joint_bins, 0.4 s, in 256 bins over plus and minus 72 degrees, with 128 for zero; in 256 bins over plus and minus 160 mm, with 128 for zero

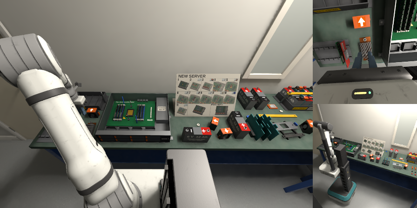R joints 54 31 103 0 46 37, 369 -429 147, -1 0 -100, -100 1 1, 18. Torso joints 555. Base. Head -90 46. Camera -76 69 737, 0 -70 -72, -100 0 0

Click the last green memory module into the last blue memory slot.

112 136 115 128 133 144 42 128 128 128 128 128 128
